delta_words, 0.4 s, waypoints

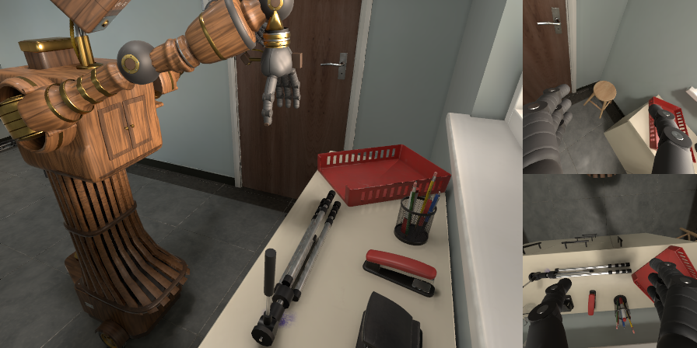R 40 233 762, 4 100 1, 42 -3 91, 115, tips 0 -68 146, 23 65 147, 0 65 147, -23 65 147. L 60 131 1380, 80 55 23, 42 -24 -87, 116, tips 0 68 145, 23 -66 147, 0 -66 147, -23 -66 147. Camera 911, -1 48 88, 100 1 0

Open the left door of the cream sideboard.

R right 53 down 20 near 47 tipaway 4 ccw 2 tipright 14 close 28t500512499i500482499m500482499r500482499 L right 19 down 74 near 54 tipnear 15 ccw 1 tipleft 5 close 27t500488500i500517500m500517500r500517500
